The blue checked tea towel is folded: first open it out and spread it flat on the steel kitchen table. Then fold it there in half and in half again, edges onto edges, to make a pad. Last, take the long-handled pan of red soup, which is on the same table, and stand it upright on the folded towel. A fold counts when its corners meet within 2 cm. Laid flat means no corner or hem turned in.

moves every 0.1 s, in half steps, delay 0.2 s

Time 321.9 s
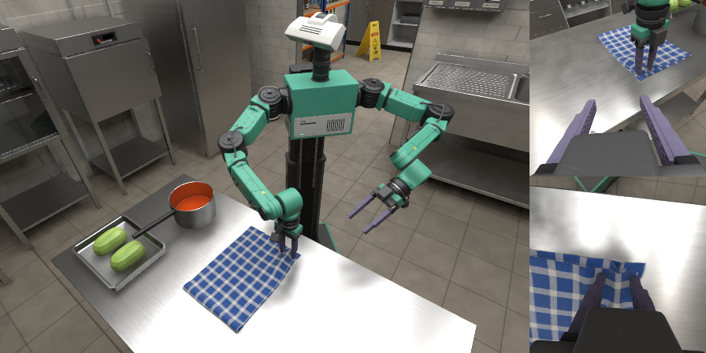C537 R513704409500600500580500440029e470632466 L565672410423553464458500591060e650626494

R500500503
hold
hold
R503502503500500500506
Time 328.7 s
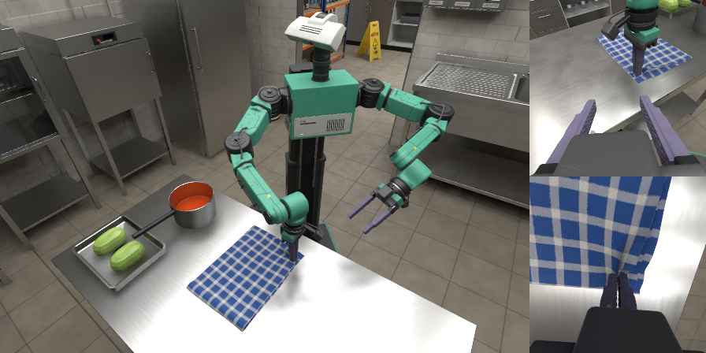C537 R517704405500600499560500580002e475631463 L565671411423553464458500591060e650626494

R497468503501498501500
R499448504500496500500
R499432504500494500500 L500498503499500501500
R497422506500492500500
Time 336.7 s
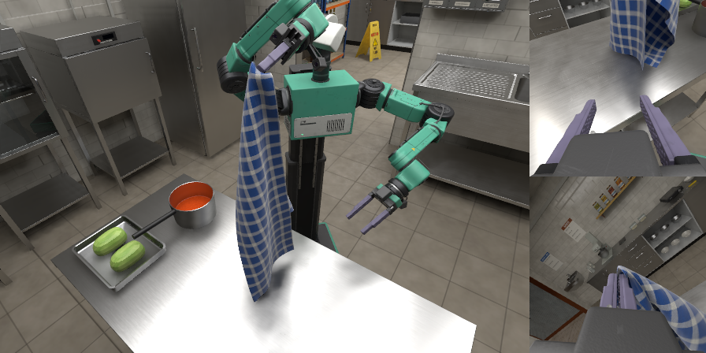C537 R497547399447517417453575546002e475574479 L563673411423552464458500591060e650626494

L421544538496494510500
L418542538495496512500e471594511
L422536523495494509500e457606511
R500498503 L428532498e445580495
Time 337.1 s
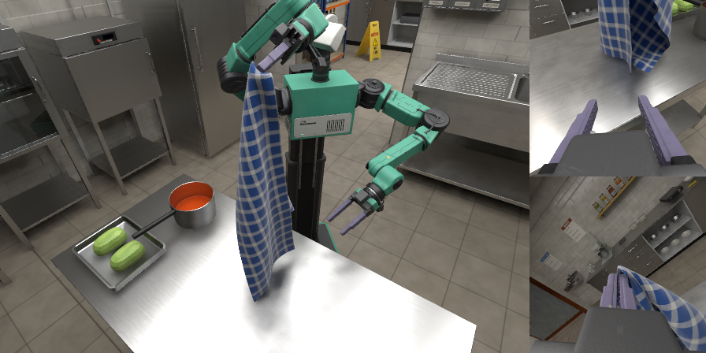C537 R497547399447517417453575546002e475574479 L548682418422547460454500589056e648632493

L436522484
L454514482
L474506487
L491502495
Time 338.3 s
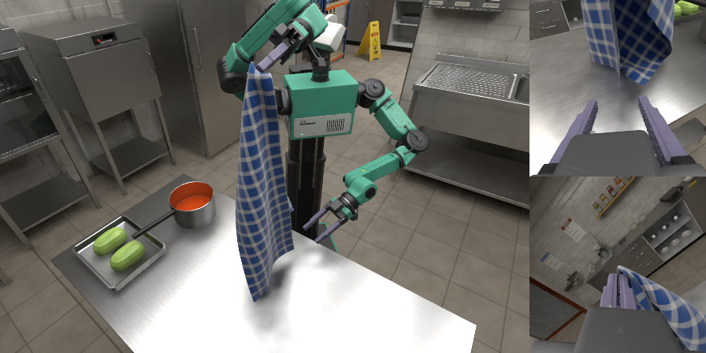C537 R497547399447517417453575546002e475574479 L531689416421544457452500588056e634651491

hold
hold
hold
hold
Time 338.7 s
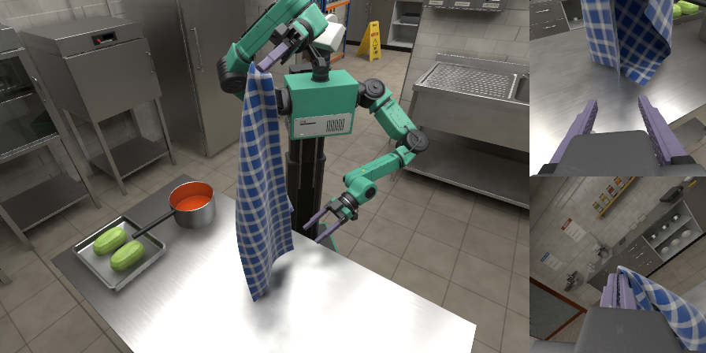C537 R497547399447517417453575546002e475574479 L531689416421544457452500588056e634651491

hold
hold
L491500497
L478504491
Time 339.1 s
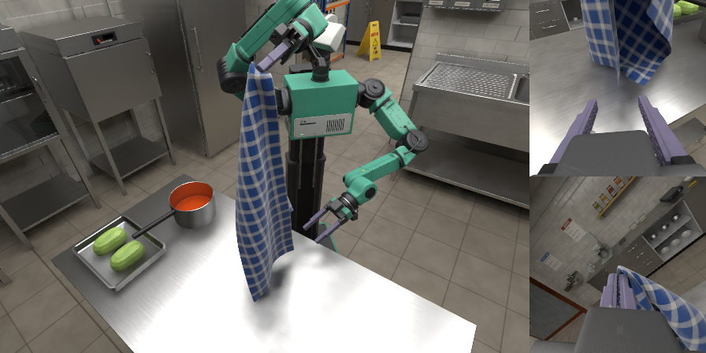C537 R497547399447517417453575546002e475574479 L531689416421544457452500588056e634651491

L463508482
L451512476
L445514474
L447512472
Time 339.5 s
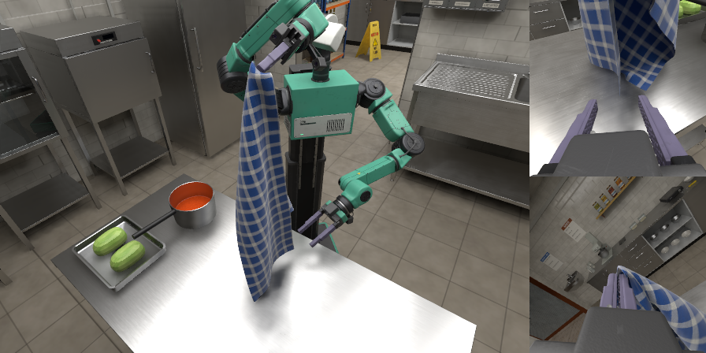C537 R497546399447517417453575546002e475574479 L525690413421544457452500588056e629652488

L460508479
L474504490
L489500498
hold
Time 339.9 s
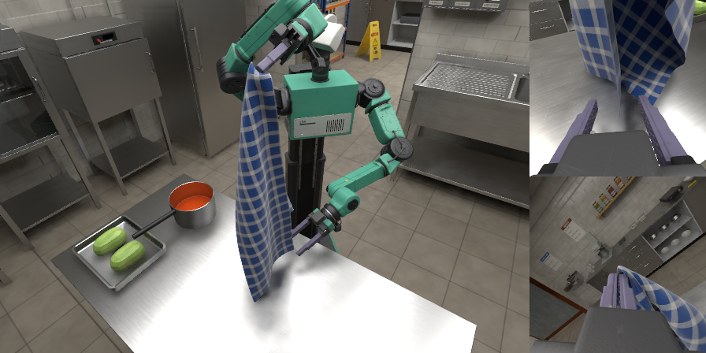C537 R496547399447517417453575546002e475574479 L515693408421544457452500588056e617653483

hold
L501498501499500501460
L501498501499500501460
L500498503500500500460
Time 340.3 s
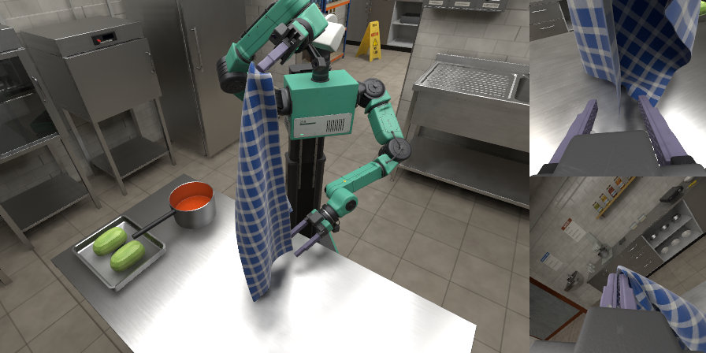C537 R497547399447517417453575546002e475574479 L514693407421544457452500588056e615653483

L500498503500500500484
hold
hold
hold
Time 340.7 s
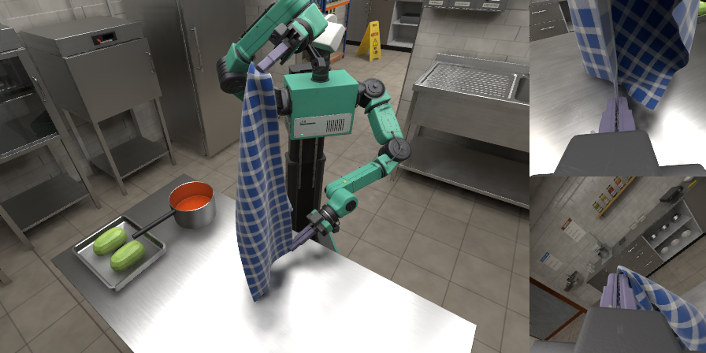C537 R497547399447517417453575546002e475574479 L514693407421544457452500588002e615653483

hold
L503498503
hold
hold
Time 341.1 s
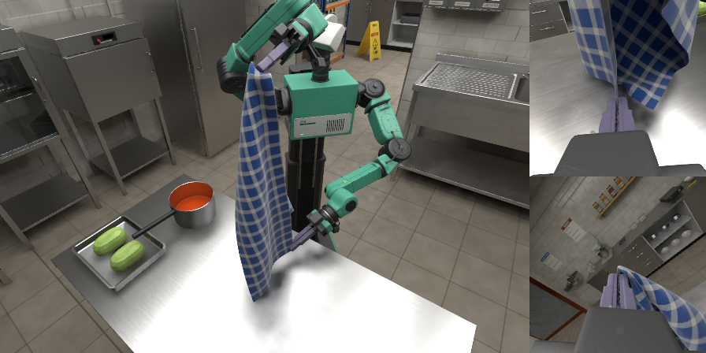C537 R497547399447517417453575546002e475574479 L514693407421544457452500588002e615653483

L502498504
hold
hold
hold
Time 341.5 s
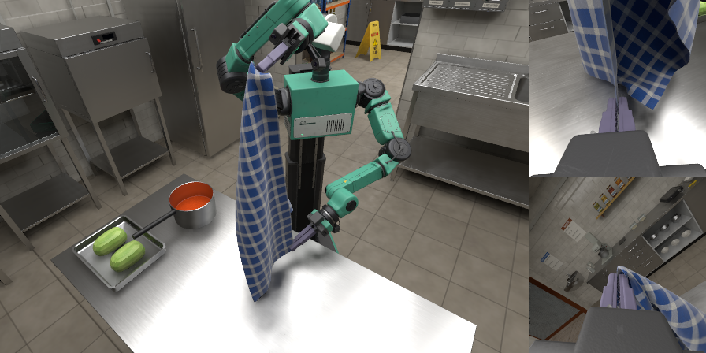C537 R497547399447517417453575546002e475574479 L514694407421544457452500588002e616653483

hold
R499498504499498499500 L506490500496500499500
R496498507500494497500 L513478495491498497500
R490498510501490496500 L522460488484496494500
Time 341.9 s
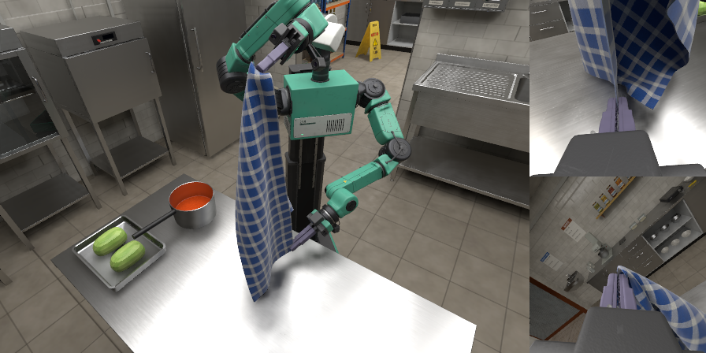C537 R497547399447517417453575546002e475574479 L514693407421544457452501588002e616653483

R484498515501488493500 L532442483476494491500
R477498519501482490500 L542422476467492488500
R474500522501478487500 L553408467460490484500
R470500524502476486500 L558398464456490483500
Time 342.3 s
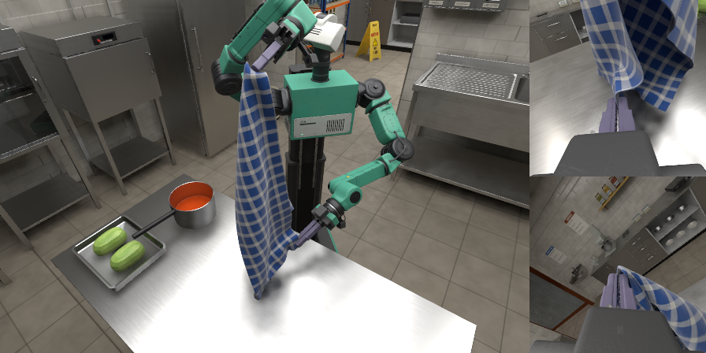C537 R494547400453520414453577543002e470576481 L518686405424542450450512586002e619654485

R470500524502476486500 L560392465453490483500
R470502524502476486500 L561390464453490483500
R468506525502474486500 L561390464453490483500
R467510527501474484500 L561390464454490482500
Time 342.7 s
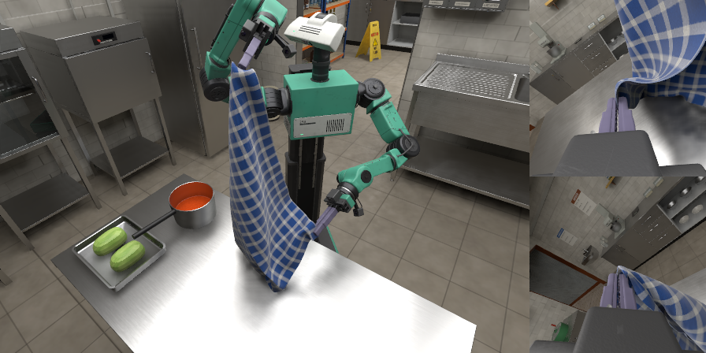C537 R487547405474525407454582535002e460582485 L532662396434530431448548571002e625654487

R466514528502474483500 L560388465453488483500
R464518530502470483500 L561388467453488483500
R464520532504468481500 L563388468453490483500
R462524535504466481500 L563386468454490485500
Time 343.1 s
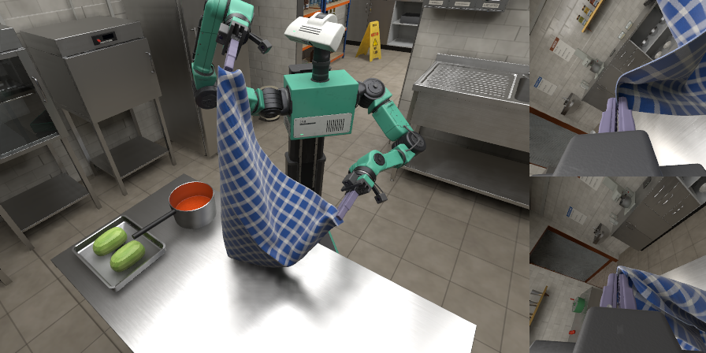C537 R479550411496529404458586528002e450591491 L545638387443512419451575545002e629650487

R462528535502466480500 L561388469454490485500
R462532535502466480500 L561388469453488483500
R462532535503464479500 L560388471451488482500
R460534537503462479500 L560388471447488481500
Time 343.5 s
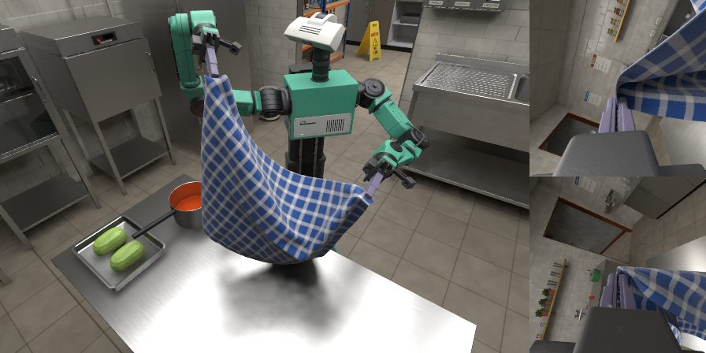C537 R470556418524529407465592519002e443603499 L558614380449490415460591513002e631646485

R460538540503462479500 L561392472447488481500
R458544540502466480500 L561404472453488483500
R458550540501470482500 L560414474458490486500
R463548537502472483500 L554428480463492487500
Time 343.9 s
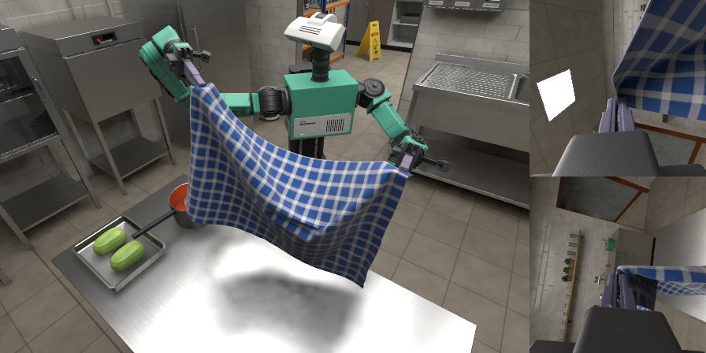C537 R462564424549525417474596514002e440611508 L569593374453468418473594479002e625646481

R471540531502476486500 L545444484467492488500
R482528522503482491500 L532462489476494494500
R491518516501488496500e501506496 L521476495484496496500
Re501504493 L513486501
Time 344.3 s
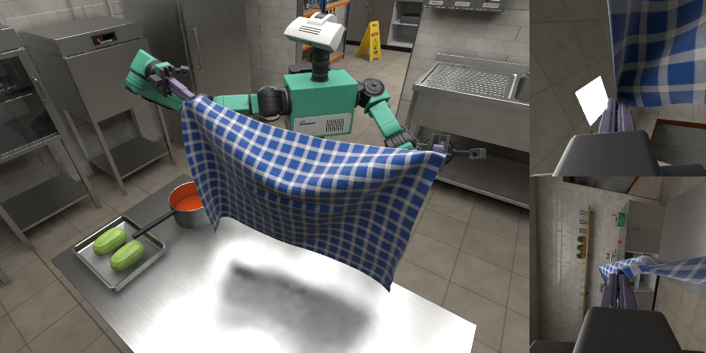C537 R453575432569518430485598511002e439617515 L580577367453449428485585450002e616642476

hold
hold
hold
hold
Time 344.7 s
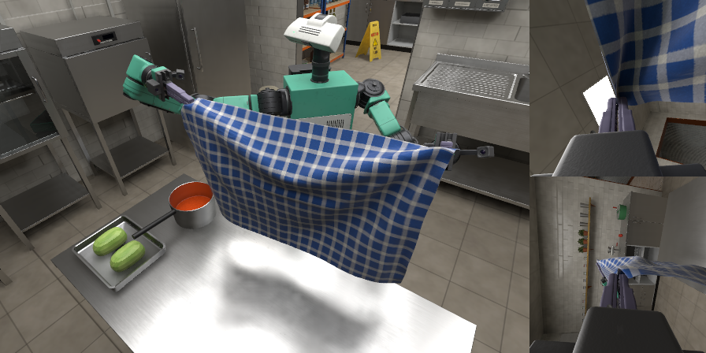C537 R452577433572518433486598511002e439617515 L582575367453447429487583446002e614640474

R500498503
hold
R503498503499500499500
hold
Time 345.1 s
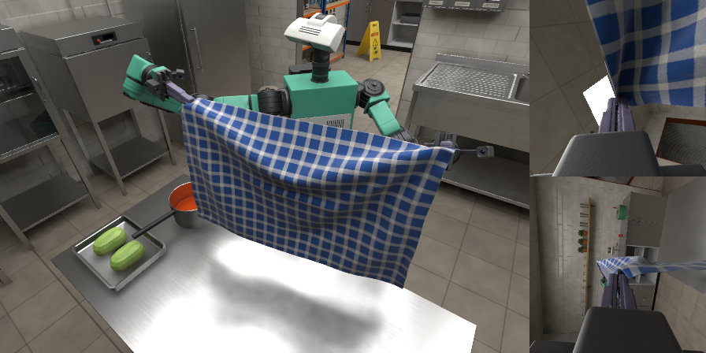C537 R451577433572518433486598511002e439617515 L582575367453447429487583446002e614640474

hold
hold
hold
hold
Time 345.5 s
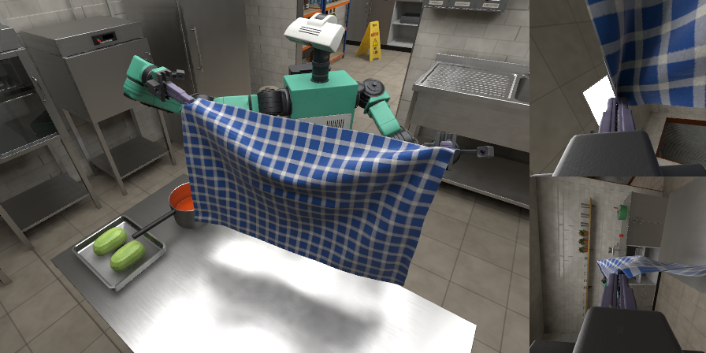C537 R452577433572517433486599510002e439618515 L582575367453447429487583446002e614640474

hold
hold
hold
hold
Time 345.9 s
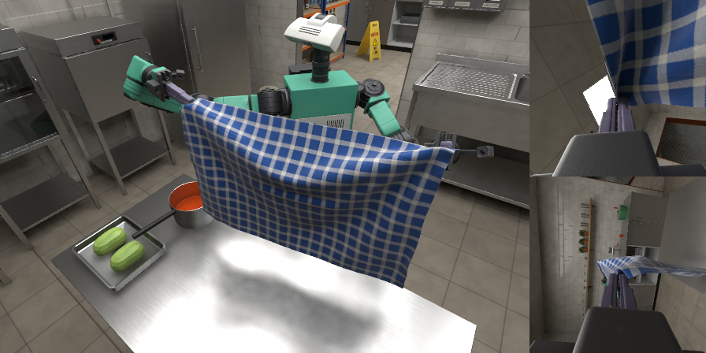C537 R452577433572517433486599510002e439618515 L582575367453447429487583446002e614640474

hold
hold
hold
hold
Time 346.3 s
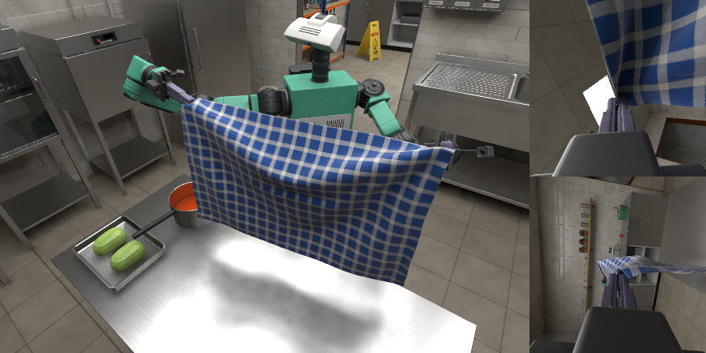C537 R452577433572517433486599510002e439618515 L582575367453447429487583446002e614640474

hold
hold
hold
hold
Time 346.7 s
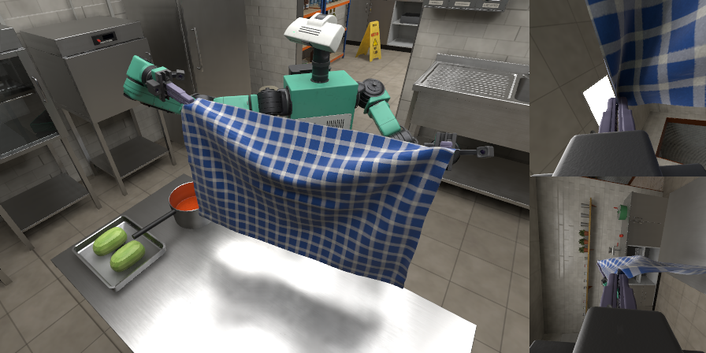C537 R452577433572517433486599510002e439618515 L582575367453447429487583446002e614640474

hold
hold
hold
hold
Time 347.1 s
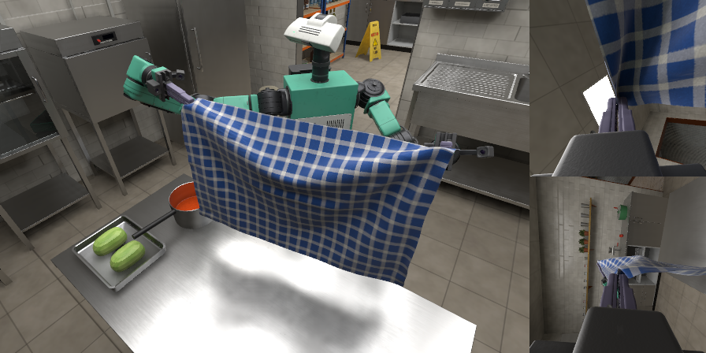C537 R452577433572517433486599510002e439618515 L582575367453447429487583446002e614640474

hold
hold
hold
hold
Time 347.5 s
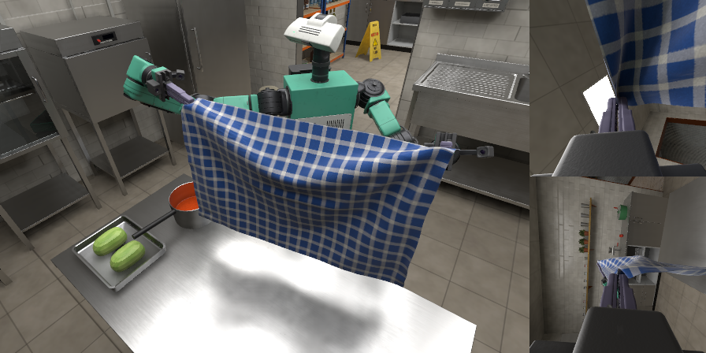C537 R452577433572517433486599510002e439618515 L582575367453447429487583446002e614640474

hold
hold
R504500507501500499500 L504500507497500500500
R512500522501498499500 L512502522493504499500
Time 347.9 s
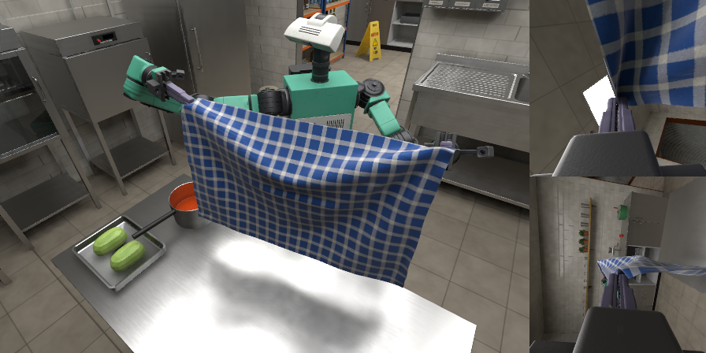C537 R452577433572517433486599510002e439618515 L582575367453447429487583446002e614640474

R541496582505492494500 L543496581476514497500
R573490645510488493500e507546566 L575492643460522493500
R590498676507492496500e517564576 L591500675457522493500
R587506668 L587506671460518493500
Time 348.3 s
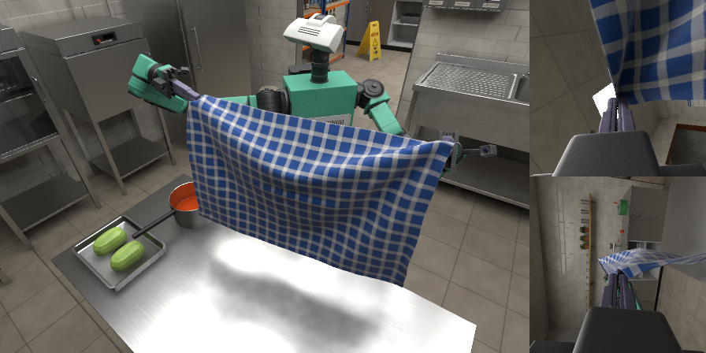C537 R457577443574517435489599513002e439620520 L587575377448441439484577438002e617644477

R559498615 L557494618470512494500
R520482543 L519480545483504498500
R462482429507496496500 L466484433509496503500
R412498331507502493500 L418506339536488509500
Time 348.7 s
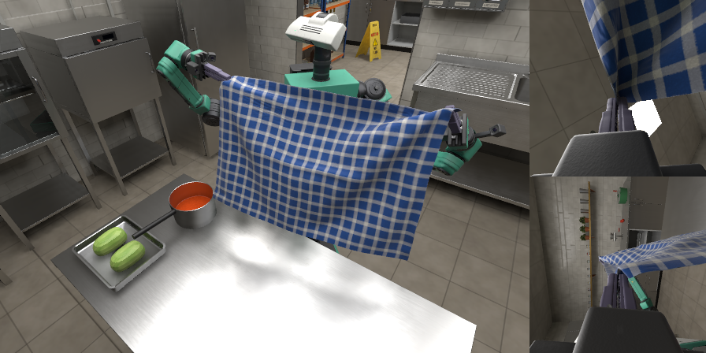C537 R473576473575517437490598514002e443632534 L603574407440431460481561423002e630654491

R381558264499516499500 L389564279563476509500
R372606244490532507500 L381614267578464507500
R390578289488538513500 L404586315572456504500
R414520340488538516500 L433524372561452502500
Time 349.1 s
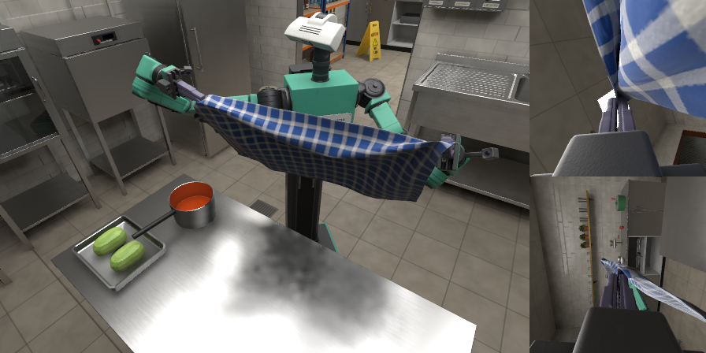C537 R457579442575517436492598517002e439622522 L588579378447440440483577438002e619647479

R445480392491532513500 L462488421545460501500
R477464448496520504500 L486480468523478499500
R495522485507508507500 L498544490517492497500
R500656494525502520500 L498676490531496496500
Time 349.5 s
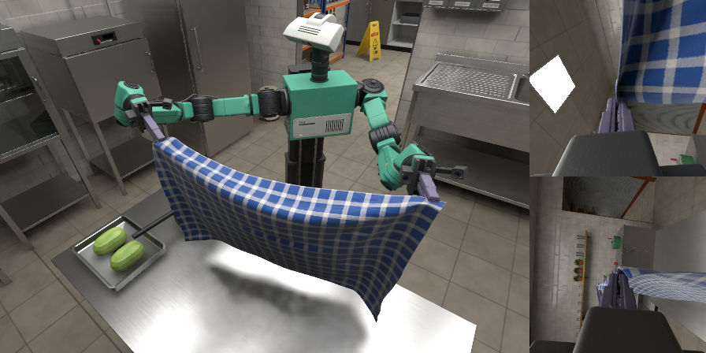C537 R437588404557518420487598512002e440613505 L571589346471473408494596473002e598630469

R504768507545498537500 L501778496544496494500
R517810538566490550500e494526538 L506812517551496492500
R522752556564488546500e498516517 L511754529545496493500e511568532
R517622540535492524500 L511630521525498496500e498524514
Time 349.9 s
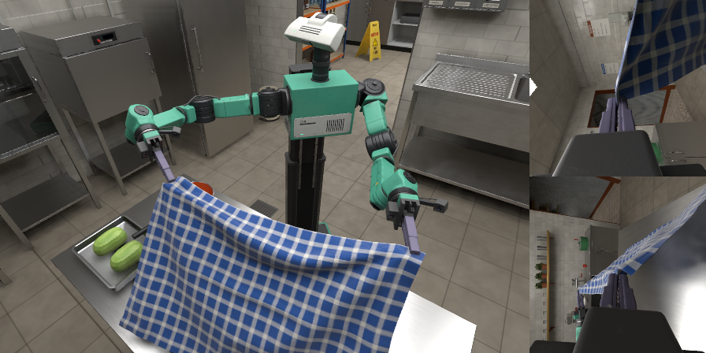C537 R437617402550539423473592530002e439616509 L570621343475494403499600494002e597638472

R508526518510496510500 L505530510e496496499
Le498492496
L500496503
hold
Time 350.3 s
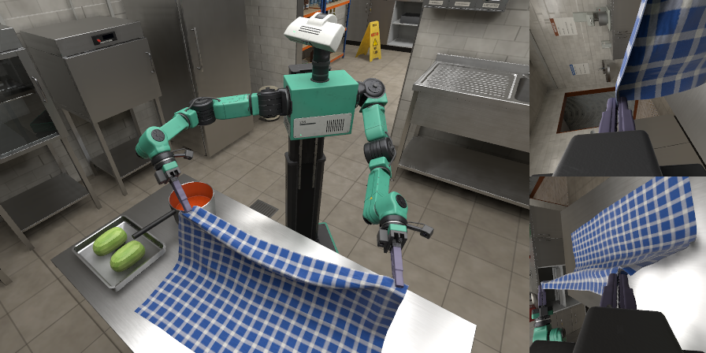C537 R440651409543569442454572551002e439619512 L572655346477515404502599515002e599648476

hold
hold
hold
R504494504 L504494507
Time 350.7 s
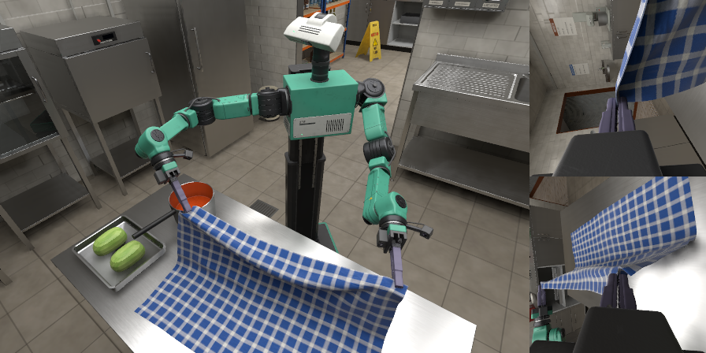C537 R440651409543569442453572552002e439618512 L571655346477515404502599515002e598647476

hold
hold
hold
hold
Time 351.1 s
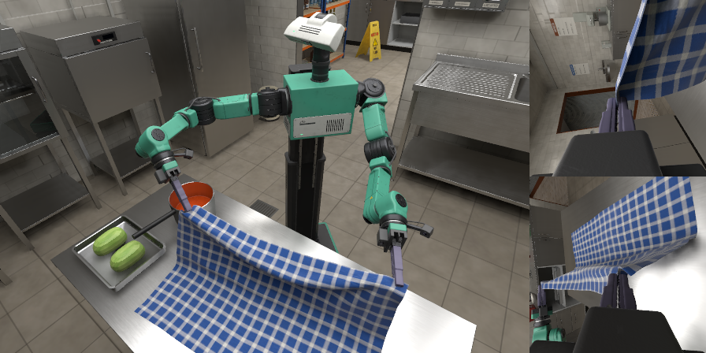C537 R440650409543569442453572551002e439618512 L572655347477515404502599515002e599648476

hold
hold
hold
hold
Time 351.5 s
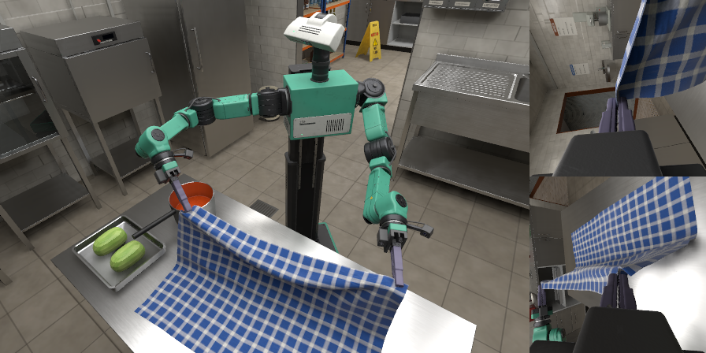C537 R440650409543569442453572551002e439618512 L572655346477515404502599515002e599648476

R503496503
R503498503
R508508512504498504500 L506504508503500500500
R514522524509494511500 L510516515504502498500
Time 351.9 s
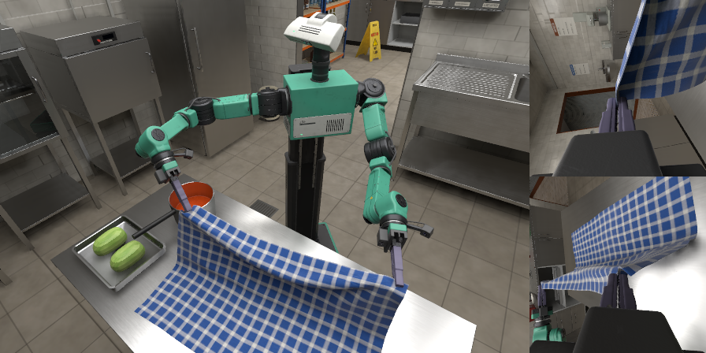C537 R440650409543569442453572551002e439618512 L572655346477515404502599515002e599648476

R526542540518488519500 L519534526507504498500
R535564557525482529500 L528552537508506500500
R539576569530478533500 L530564544510508498500
R538578571531476534500 L530566544513510498500
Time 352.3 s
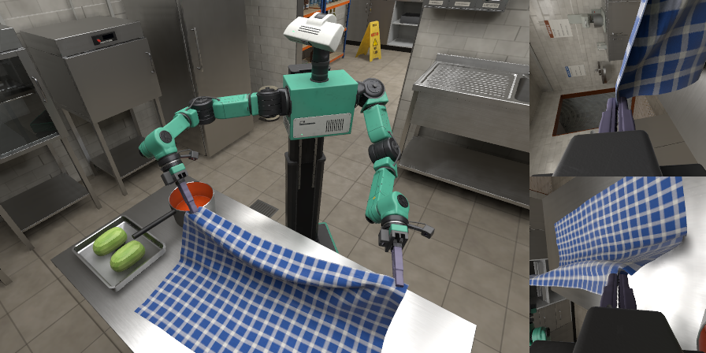C537 R444658415538578451443562554002e439618514 L574660350476519405503598518002e605650478

R535576568532476536500 L527564544513510498500
R532574565532478536500 L526564543513510498500
R530570558525484529500 L527562541511506497500
R530566555518492519500 L528562543513504495500
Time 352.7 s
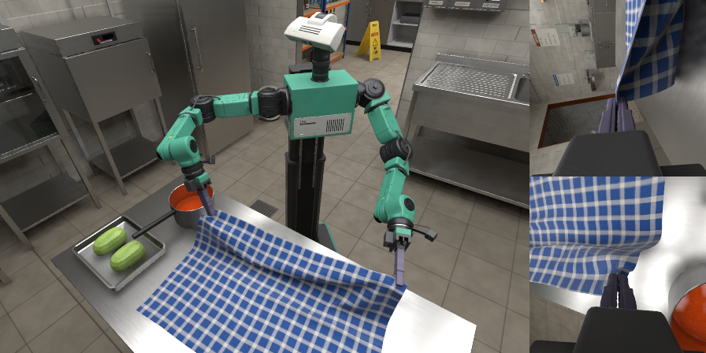C537 R451675429521595477421531553002e439618516 L581675359470527408506596526002e618654484

R529566554515496514500 L527562547513504495500
R530566553513496512500 L527562550514504494500
R530560550513496512500 L527558550511504494500
R527552547512496511500 L527552547510504495500
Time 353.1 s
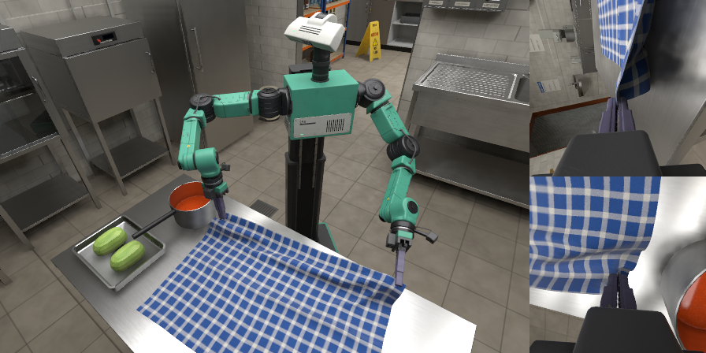C537 R458691441508599491415512551002e439617516 L586689368468536412510593535002e626655490

R526538543509498508500e503508497 L523540543508504497500
R521524539506498505500 L521524539504506498500
R515512531 L517514532501506499500
R512506522501500501500 L512506522
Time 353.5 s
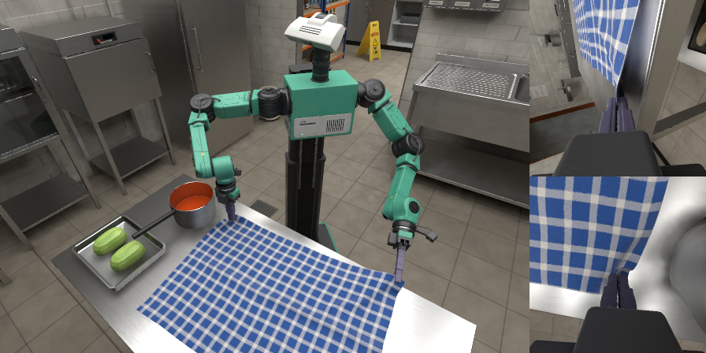C537 R463701450501600499413502550002e439618515 L592699378467543416515590540002e633656496

R508508512 L508504512501502499500
R503514506500500500511
R497512503
R493504504500500500521 L501498501500500500514
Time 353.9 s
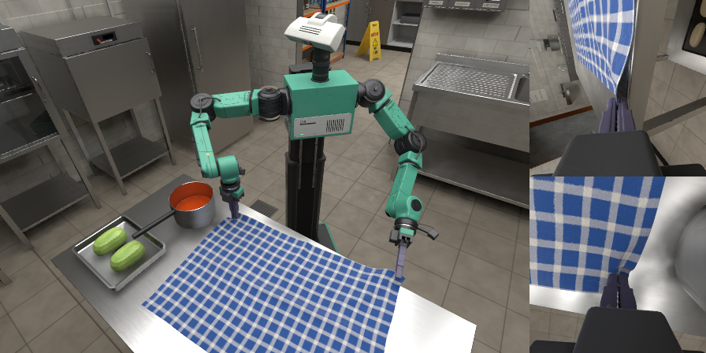C537 R465704454500600500413500550002e439618517 L594701382465544417517590540002e637656499

R492500509 L500496503
R490498510500500500510 L500494503
R490498507 L500490503
R490500507500500500509 L502490504
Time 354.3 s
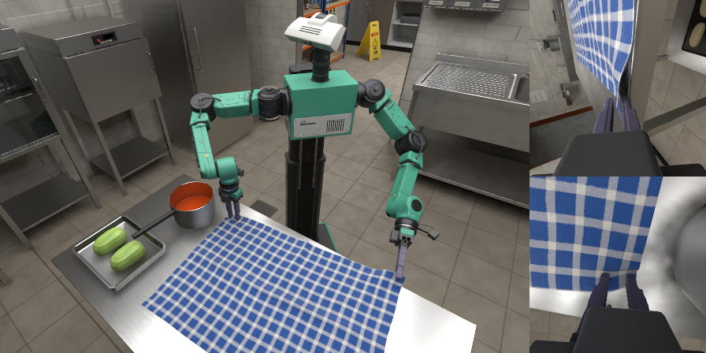C537 R464705455500600500413500550032e439618517 L594701381465544417517590540016e637656499

R492500506 L503492508
R490498507 L506494517
L511498524
R496498504 L511498532
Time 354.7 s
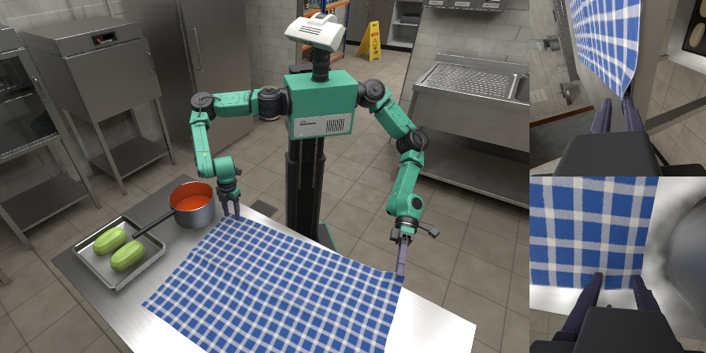C537 R462705456500600500413500550042e439618519 L594699382465544417517590540016e638655499

R499490504 L514494535
R500480503 L515490536
R501466501 L512488531
R501458501 L508490524
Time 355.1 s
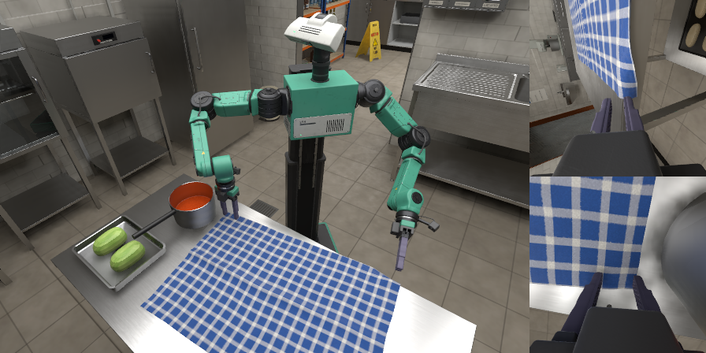C537 R461703457500600500413500550042e439618521 L597699389465544417517590540016e642655505

R501468501 L506492514
R501486501
hold
hold
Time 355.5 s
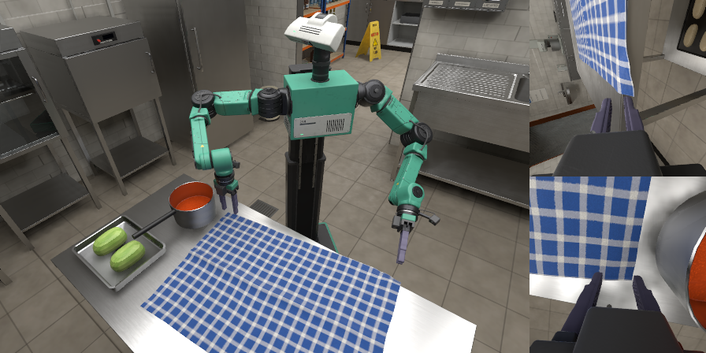C537 R461697457500600500413500550042e439617523 L599697393465544417517590540016e646653509

hold
hold
L500500503
R499500501 L499502501
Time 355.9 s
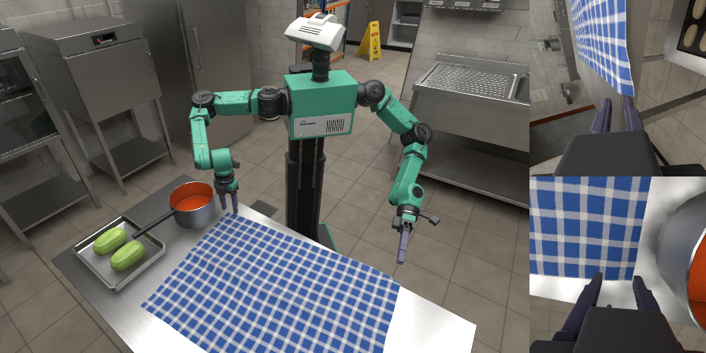C537 R461697456500600500413500550042e439617523 L599697393465544417517590540016e646653509

hold
hold
hold
R503500500 L500506497499500501514
